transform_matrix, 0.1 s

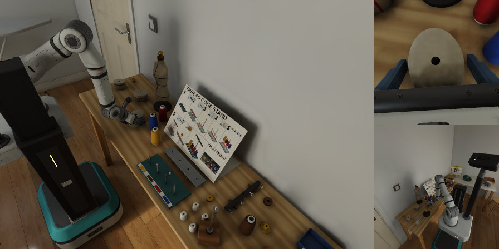R -128 -463 30, 20 -67 -71, -96 -28 0, 101. Base. Camera -1047 -66 919, 55 -47 -69, -61 -79 5
matrix: 0.202 -0.960 0.195 -0.128 -0.683 -0.281 -0.675 -0.463 0.702 0.003 -0.712 0.030; gripper: 0.101
base: 0.000 0.000 0.000

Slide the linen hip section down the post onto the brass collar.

matrix: 0.202 -0.960 0.195 -0.128 -0.682 -0.281 -0.676 -0.466 0.703 0.004 -0.711 0.027
